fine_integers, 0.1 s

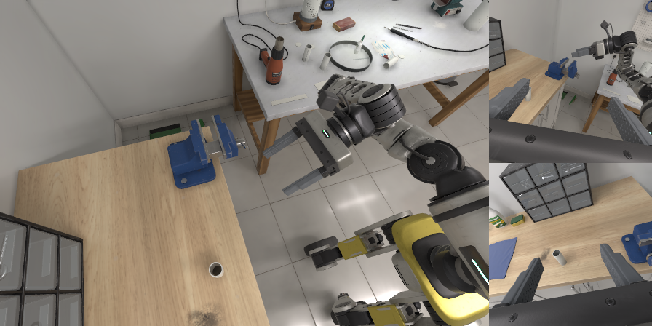R 397 -292 295, 87 11 -49, 6 -99 -11, 80. L 304 87 372, 30 -93 -21, -95 -31 -1, 110. Camera 537 -122 715, -17 -43 -89, -95 30 3
39710,-29158,29489,-26061,-24,-15200,8016,30404,8692,37228,16130,-11814,13101,11000

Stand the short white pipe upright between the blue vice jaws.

42444,-27401,25349,-26617,-728,-14524,8016,30397,8695,37230,16121,-11813,13099,11000
